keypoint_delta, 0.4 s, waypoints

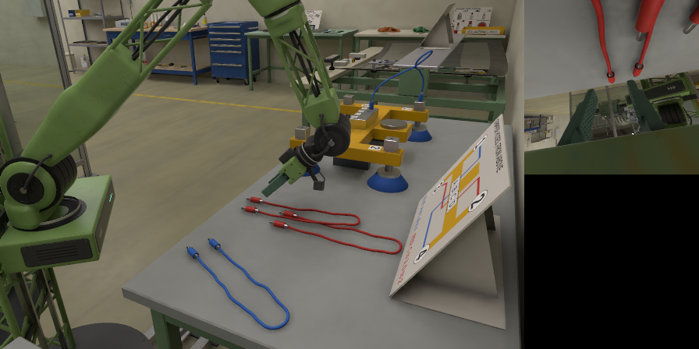R 0 484 999, -67 71 23, -33 0 -95, 50. Base. Camera 533, -1 40 91, 100 4 0

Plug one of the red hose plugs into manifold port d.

R480515502496498488506498532 B500500500
